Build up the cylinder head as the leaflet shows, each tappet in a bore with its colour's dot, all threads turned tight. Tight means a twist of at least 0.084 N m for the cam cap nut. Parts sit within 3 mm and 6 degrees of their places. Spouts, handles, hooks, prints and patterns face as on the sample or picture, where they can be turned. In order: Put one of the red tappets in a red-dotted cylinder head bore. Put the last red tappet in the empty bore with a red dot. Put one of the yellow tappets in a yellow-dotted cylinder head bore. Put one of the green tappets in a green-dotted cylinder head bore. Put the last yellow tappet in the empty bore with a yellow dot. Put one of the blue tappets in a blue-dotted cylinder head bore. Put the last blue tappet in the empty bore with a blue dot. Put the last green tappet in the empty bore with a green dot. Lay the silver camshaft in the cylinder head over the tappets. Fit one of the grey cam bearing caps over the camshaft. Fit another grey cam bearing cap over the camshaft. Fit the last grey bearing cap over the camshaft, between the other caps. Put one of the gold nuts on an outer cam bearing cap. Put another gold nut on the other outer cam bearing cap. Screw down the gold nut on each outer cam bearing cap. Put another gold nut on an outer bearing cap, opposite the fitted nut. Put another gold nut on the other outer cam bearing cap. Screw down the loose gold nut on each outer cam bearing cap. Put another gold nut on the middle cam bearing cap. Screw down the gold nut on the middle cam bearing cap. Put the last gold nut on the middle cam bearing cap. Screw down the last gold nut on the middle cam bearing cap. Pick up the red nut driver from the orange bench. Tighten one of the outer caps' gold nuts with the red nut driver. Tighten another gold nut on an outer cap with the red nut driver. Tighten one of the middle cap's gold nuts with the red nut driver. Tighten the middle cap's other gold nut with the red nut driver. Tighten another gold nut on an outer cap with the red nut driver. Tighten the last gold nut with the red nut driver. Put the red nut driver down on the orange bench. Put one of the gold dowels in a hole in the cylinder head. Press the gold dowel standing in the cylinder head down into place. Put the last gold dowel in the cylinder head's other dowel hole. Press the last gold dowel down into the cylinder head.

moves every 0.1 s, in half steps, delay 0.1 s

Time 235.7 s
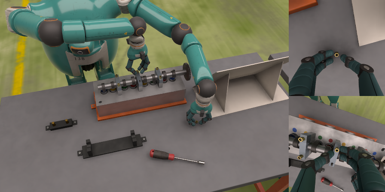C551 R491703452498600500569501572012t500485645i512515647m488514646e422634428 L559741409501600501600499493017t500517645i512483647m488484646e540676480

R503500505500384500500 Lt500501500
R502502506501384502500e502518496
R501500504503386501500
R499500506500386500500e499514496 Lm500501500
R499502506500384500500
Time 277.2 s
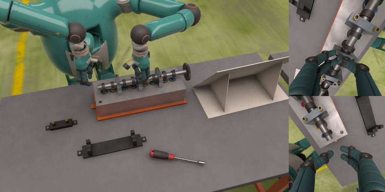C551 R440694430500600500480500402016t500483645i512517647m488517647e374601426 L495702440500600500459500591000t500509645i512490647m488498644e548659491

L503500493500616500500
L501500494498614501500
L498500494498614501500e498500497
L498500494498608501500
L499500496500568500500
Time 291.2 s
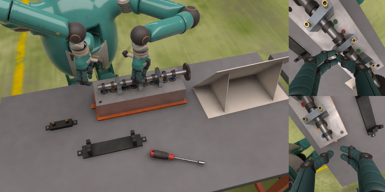C551 R440694431500600500480500402016t500483645i512517647m488517647e374600426 L496703438501600500564499577000t500507645i512489646m488497644e547661489

hold
hold
L499500498t500497499i500503499
L500500500500490500500t500499500i500501500
L501500502500452500500t500501500i500498500m500499500
L501500504500410500500t500503500i500497500m500497500
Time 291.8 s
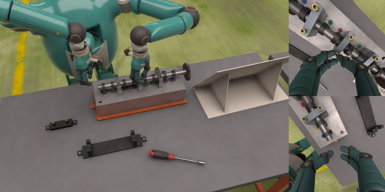C551 R440694431500600500480500402016t500483645i512517647m488517647e374600426 L496702438501600500562499579000t500508645i512489647m488496645e547661489

L501500504501390502500t500504500i500496500m500495500
L499500506501386502500t500504500i500496500m500495500e505488507
L499500506502384499500t500503500i500499500
L499500506502384499500t500503500i500501500m500497501
L496498505500386500500m500497501
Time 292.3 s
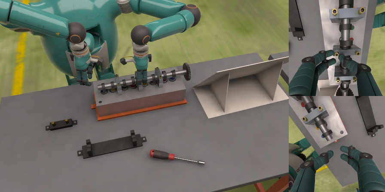C551 R440694430500600500480500402016t500483645i512517647m488517647e374601426 L496703440500600501465499594009t500513645i512484647m488490645e548659491

L496500505500386500500m500497501
L495500503501384502500t500501500m500497501
L494500502501384502500
L494500502503384501500e498486501
L496500501502384499500m500499500
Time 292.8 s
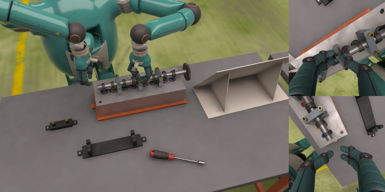C551 R440694430500600500480500402016t500483645i512517647m488517647e374601426 L494702441499600500401499514012t500515645i512486647m488487646e548657491

L496498498502384499500
L495502496501384502500
L495500496500386500500
L497500495502386499500
L497500495502384499500
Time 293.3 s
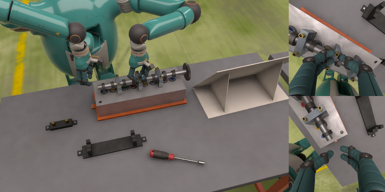C551 R440694430500600500480500402016t500483645i512517647m488517647e374600426 L493702440499600499440499420012t500515645i512486647m488486646e547655490

L498500494500384500500
L501500494500384500500e499486498
L501500494501384502500
L504500495501386502500
L504500495502386499500
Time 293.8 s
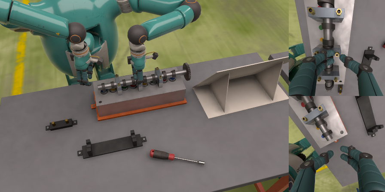C551 R440694430500600500480500402016t500483645i512517647m488517647e374601426 L493702438500600499542499409012t500515645i512486647m488486646e547652490

L505500497502384499500
L505500497500384500500
L506500498501384502500
L504500499501394502500e501486504
L503500501500434500500
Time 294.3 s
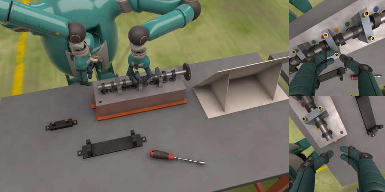C551 R440694430500600500480500402016t500483645i512517647m488517647e374601426 L494702438500600500600500494012t500515645i512486647m488486646e547650490

L500500500500476500500
L500500500
hold
Lt500496500i500504500m500504500
L500502500502500499500t500495500i500505500
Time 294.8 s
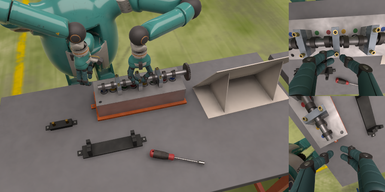C551 R440694430500600500480500402016t500483645i512517647m488517647e374601426 L495702438500600499599500513011t500514645i512486647m488487646e547650490

L500504500t500495500i500505500m500505500
Lt500495500i500501500m500505500
L500502500500508500500t500500499m500505500
L498502501500548500500t500501500m500505500
L496500501500590500500t500496498i500504498m500501499
